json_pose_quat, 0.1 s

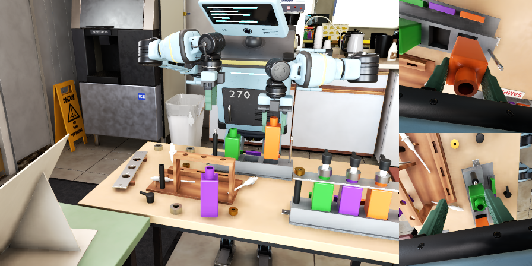R 500 -99 252, 0 0 -100, -100 2 0, 62. L 485 119 172, -1 0 -100, 1 100 0, 50. Base. Camera 1664 152 576, -91 -23 -34, -24 97 0
{"right": {"position": [0.500, -0.099, 0.252], "rotation": [0.001, 0.700, -0.714, -0.002], "gripper": 0.062}, "left": {"position": [0.485, 0.119, 0.172], "rotation": [0.003, -0.007, -1.000, -0.001], "gripper": 0.050}, "base": [0.000, 0.000, 0.000]}

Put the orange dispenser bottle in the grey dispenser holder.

{"right": {"position": [0.500, -0.100, 0.252]}, "left": {"position": [0.482, 0.119, 0.162], "rotation": [0.004, -0.008, -1.000, 0.000], "gripper": 0.046}}
